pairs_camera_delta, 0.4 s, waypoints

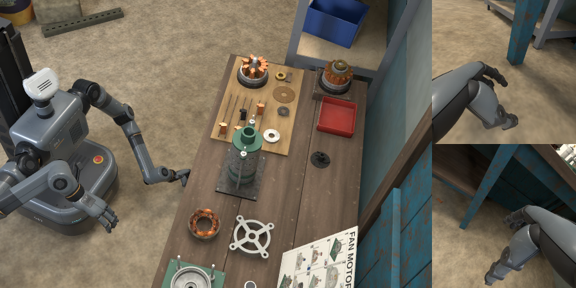R -407 251 1657, -5 60 80, 91 36 -21, 96, tips 17 -13 122, 29 106 123, 6 107 125, -18 107 121. L -116 210 2430, 55 71 44, -35 68 -65, 40, tips 17 -8 123, 27 -85 125, 6 -44 75, -13 -40 67. Base. Camera 2143, 5 -60 -80

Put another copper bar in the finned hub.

R: position x=+0 y=+0 z=+0 | L: position x=+9 y=+6 z=+3 rotation rx=-0.1 ry=+0.5 rz=+0.2 grip=-1 thumb thumb_x=+0 thumb_y=+0 thumb_z=+0 index index_x=+0 index_y=+0 index_z=+0 middle middle_x=+0 middle_y=+0 middle_z=+0 ring ring_x=+0 ring_y=+0 ring_z=+0 | base forward=+0 left=+0 turn_left=+0.0
